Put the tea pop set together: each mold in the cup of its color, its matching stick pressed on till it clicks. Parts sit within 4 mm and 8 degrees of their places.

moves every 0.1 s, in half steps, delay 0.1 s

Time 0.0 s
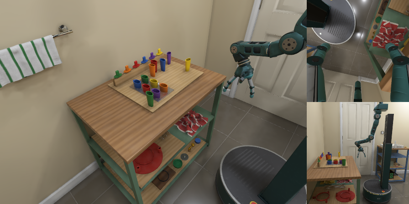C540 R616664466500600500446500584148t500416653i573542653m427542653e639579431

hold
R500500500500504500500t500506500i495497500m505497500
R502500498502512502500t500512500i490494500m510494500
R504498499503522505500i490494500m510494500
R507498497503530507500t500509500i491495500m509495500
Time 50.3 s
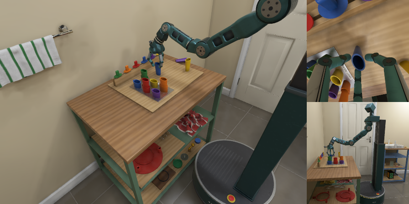C540 R497645520500600500600500492041t500471652i525515652m475514652e560600473

Rt500505500i496498500m504498500
Rt500506500i495497500
Rt500506500
Rt500506500i495497500m504498500
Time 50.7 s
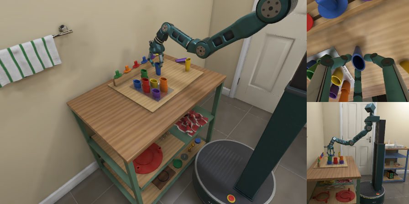C540 R497645520500600500600500492035t500474653i523513653m477513652e560600473

Rt500502499i498499499m501499500
Rt500505498i493496497m506497498
Rt500508496i489494495m510494496
Rt500509496i488493495m511494495
R500490500
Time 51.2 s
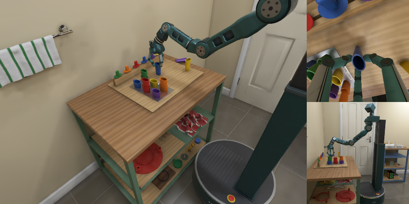C540 R497645520500600500600500492032t500476652i522512653m479512652e560600473

R500472500i488493495
R495448497
R490424490
R478414477500498500500
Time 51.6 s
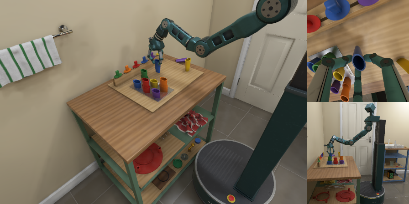C540 R496638520500600500600500492031t500477652i522513653m479512652e559598474

R463416462
R450434447
R438452436498498500500
R431470430
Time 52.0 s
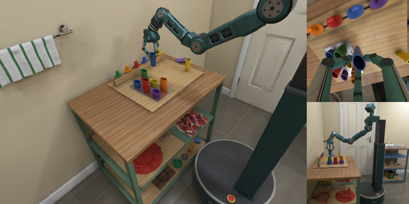C540 R488622511500600500600500493031t500477652i522513653m479512652e553593473

R430484426500498500500
R428496426
R428508426500498500500
R434524433
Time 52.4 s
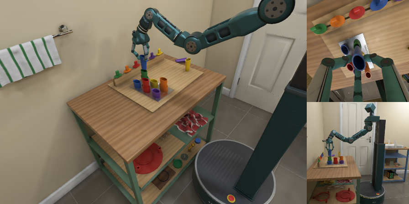C540 R473619496500600500600500495031t500477652i522513653m479512652e544589465

R445546441500498502500m510496496
R462554459m510496496
R480550479m510496496
R493532494m510496496
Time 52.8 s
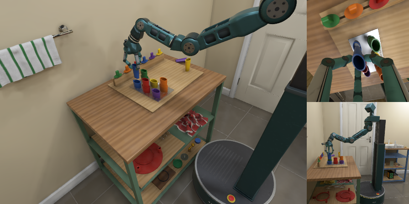C540 R463628485500600499600500496031t500477652i522513653m479512652e539587458

Rm510496496
R500502500m510496496
Rm510496496
Rm510496496
R500506500500498498500m510496496
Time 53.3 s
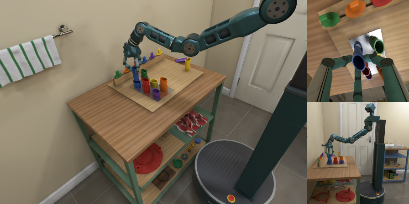C540 R463631485500600499600500496031t500477652i522513653m479512652e539588458

R500520498503496496500m510497496
R500532498503496495500m510497496
R500538498t500507498m510497496
R500538500m511497496
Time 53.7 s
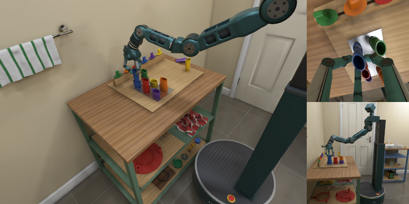C540 R463636485503600501600497498031t500477652i522513653m479512652e539588457

R500534500m511497496
R500528500i487493494m511497496
R500522500i487493494m511497496
R502516500i488494494m511497496
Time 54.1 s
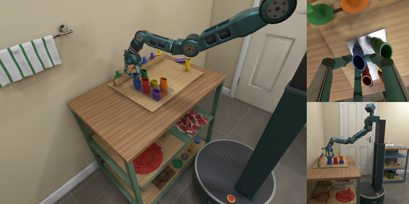C540 R463643485503600501600497498031t500477652i522512653m479512652e539588457

Ri488494494m511497496
Ri488494495m511497496
Rm511497496
Rm511497496
Rt500503499i494497498m505499498
Rt500499500i499500500m501500500
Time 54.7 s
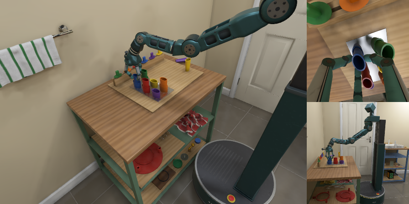C540 R463644485502600501600498498031t500477652i522513652m479512652e539589457

Ri501500500m499500500
Rt500498500i501501500m499501500
Rt500498500i502501500m498501500
Rt500497500m497501500
Rt500492500i507504500m493504500
Ri505503500
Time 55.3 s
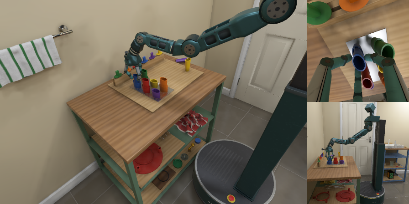C540 R463644485503600501600497498038t500473653i525514653m477514652e539589457

hold
hold
Rt500499500
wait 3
R502488500
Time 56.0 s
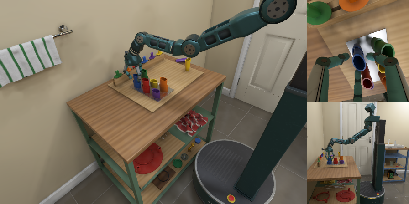C540 R463644485503600501600498498051t500466653i529517653m471517652e539589457

R504468501500502500500
R522456513502508500500
R555458528502514500500
R585470542502520502500t500498500i501501500m499501501
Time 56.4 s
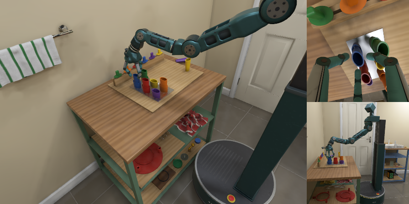C540 R464639485502600501600498496051t500466653i529517653m471517652e540590457

R598482549502522502500
R602492550502522502500m499501500
R602498550502522500500
R602500550502522500500
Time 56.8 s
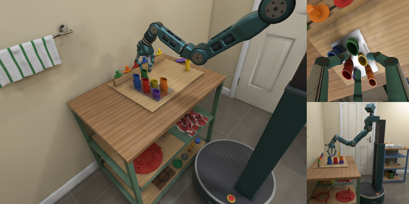C540 R483634495500600503598501481053t500465653i530517653m470517653e552602459

R601502552502522500500
R601504552502522500500
R601504552502522500500
R602504550502522500500
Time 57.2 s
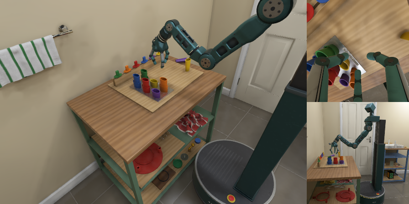C540 R504634506499600504594502466054t500464653i530517653m470518652e565611461

R602504550502522502500
R602504550504522503500
R600504550504522501500
R600504550502522500500
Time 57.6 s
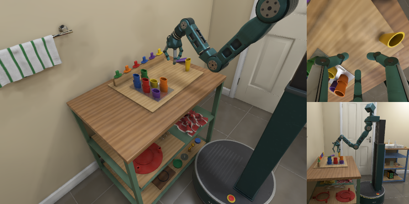C540 R525635516498600506587505451054t500464653i530518653m470518652e577616462

R598506549502522500500
R583508544502520500500
R561510531502514500500
R537506518502508500500
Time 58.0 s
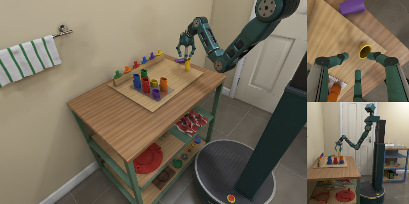C540 R545636526498600508579507438054t500464653i530518653m470518652e586618463

hold
hold
hold
hold
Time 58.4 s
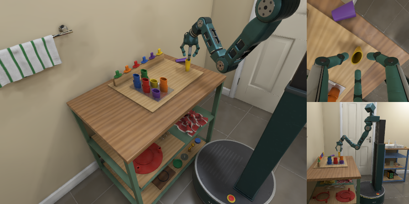C540 R550637529498600509576507436054t500464653i530518653m470518652e588619463

R498512502
R498524502498500500500t500503500i497498500m502499500
R498532500t500503499i496498499m503498499
R500532500t500506498i492495497m507496498
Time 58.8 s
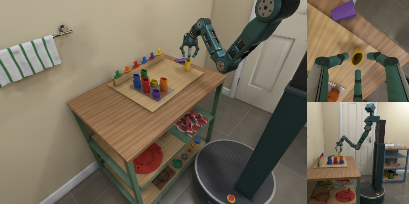C540 R549639529498600508576507436053t500465653i530517653m470517652e588619463

R500526500t500504500i497498500m503498500
R500520500t500502500i498499500m501499500
Rt500504499i495497499m504497499
R500504498t500500501i499500500m500500501
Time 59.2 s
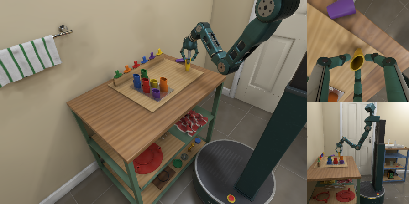C540 R549645529498600508576507436042t500470652i525514652m474515652e589620461

Rt500503500i496498499m504498500
R500500500t500499501i501500501m499501501
Rt500504500i498499501m503498501
Rt500504500i498499501m503498501
